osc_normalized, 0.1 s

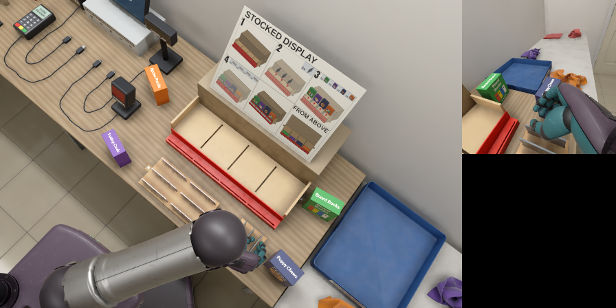R 435 -245 169, 67 2 -74, 4 -100 1, 14, tips 15 32 124, 21 61 126, 4 61 125, -12 62 122, -28 64 109. Base. Camera 229 -214 1322, 31 17 -94, 61 -79 7

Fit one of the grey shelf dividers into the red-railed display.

[-0.011, -0.005, -0.057, 0.011, -0.021, -0.031, 0.72, 0.000, 0.000, 0.000, 0.000, 0.000, 0.000, 0.000, 0.000, 0.000, 0.000, 0.000, 0.000, 0.000, 0.000, 0.000, 0.000, 0.000, 0.000]
